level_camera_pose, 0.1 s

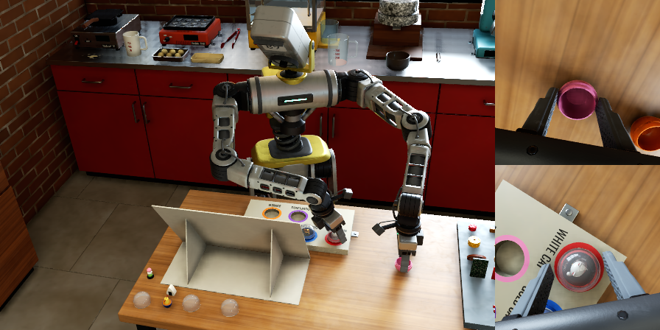R 199 1148 1333, 33 93 19, 50 0 -87, 62. L 382 1165 1211, 0 100 0, 17 0 99, 49. Base. Camera 2034, -4 55 84, 100 7 0
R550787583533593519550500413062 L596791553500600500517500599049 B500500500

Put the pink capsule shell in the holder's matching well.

R550783583 L596788553500600500517500599039
